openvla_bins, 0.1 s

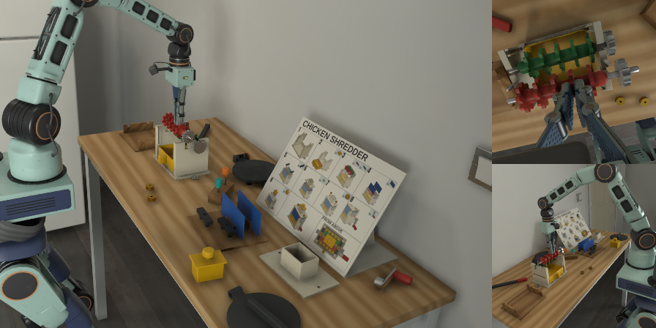R -221 -150 1780, -6 90 43, 50 40 -77, 5. Base. Camera 827, 7 -90 -43

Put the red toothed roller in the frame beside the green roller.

128 129 128 128 128 128 0 128 128 128
